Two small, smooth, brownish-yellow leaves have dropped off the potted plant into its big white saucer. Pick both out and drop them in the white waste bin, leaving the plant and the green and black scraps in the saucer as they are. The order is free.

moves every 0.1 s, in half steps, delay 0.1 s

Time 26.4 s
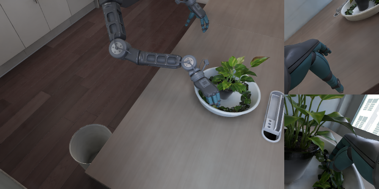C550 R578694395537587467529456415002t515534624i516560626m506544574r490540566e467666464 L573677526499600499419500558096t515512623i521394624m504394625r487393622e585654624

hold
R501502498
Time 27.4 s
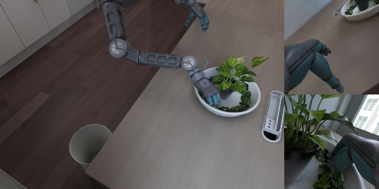C550 R578694395537587467529456415002t515535624i516560626m506544574r490540566e468666464 L573677526499600499419500558096t515512623i521394624m504394625r487393622e585654624

hold
Rt500504500i501493499
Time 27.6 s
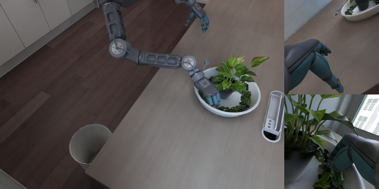C550 R578694395537587467529456415000t515536624i516557626m506544574r490540566e468666464 L573677526499600499419500558096t515512623i521394624m504394625r487393622e585654624

Rt500504500i501495499
Rt500504500
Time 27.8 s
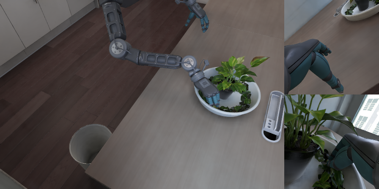C550 R578694395537587467529456415000t515538624i516553626m506544574r490540566e468666464 L573677526499600499419500558096t515512623i521394624m504394625r487393622e585654624

R499498502498500499500t499500500i500499500
R499498502496500498500t500501499i500497499m500500499r500500498
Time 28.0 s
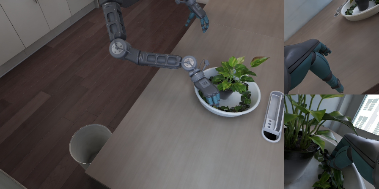C550 R578694395537587467529456415000t515540625i517553626m506544574r490540566e468666464 L573677526499600499419500558096t515512623i521394624m504394625r487393622e585654624

R499496502494500494500m500500498r500500497
R498494504491498491500t501504499i501496499m500500497
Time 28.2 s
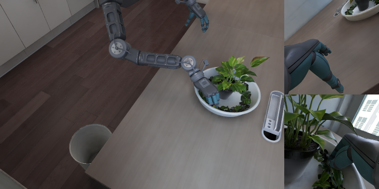C550 R578694395537586466529454416000t515539624i517552625m506544574r490540565e467666464 L573677526499600499419500558096t515512623i521394624m504394625r487393622e585654624

R497494505488498489500r500500498
R495494504486498488500m500500498
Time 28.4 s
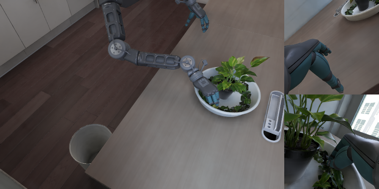C550 R578693395541583463527450418000t515539624i517552626m506544572r490540564e466667465 L573677526499600499419500558096t515512623i521394624m504394625r487393622e585654624

R496492507485498485500i500497499
R494488506488498480500
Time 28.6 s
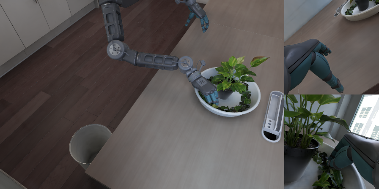C550 R578692396545579459526444421000t515539624i517552626m506544571r490540563e464668466 L573677526499600499419500558096t515512623i521394624m504394625r487393622e585654624

R488482505496500475500e475514509
R484470505502500471500
